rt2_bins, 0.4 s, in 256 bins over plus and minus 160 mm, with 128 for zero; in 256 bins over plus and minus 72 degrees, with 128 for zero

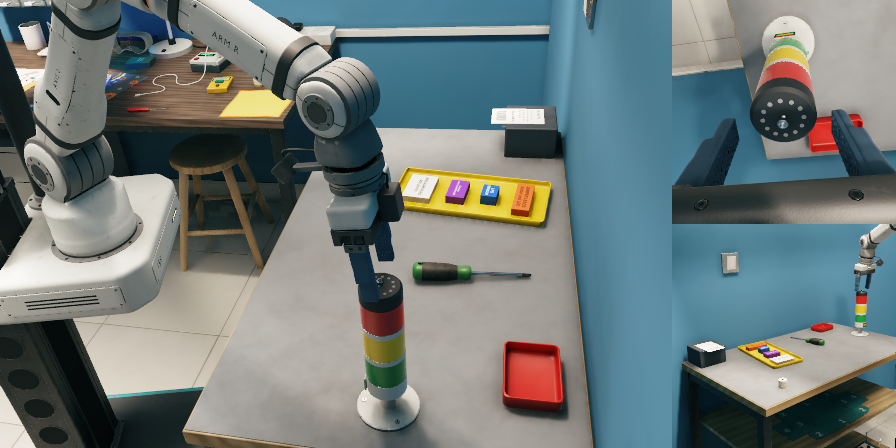R 552 -368 247, 12 -9 -99, 31 95 -5, 72. Camera 527 -986 748, -3 82 -57, 100 -3 -9

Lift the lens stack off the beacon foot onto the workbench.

0 129 128 116 117 105 118 88
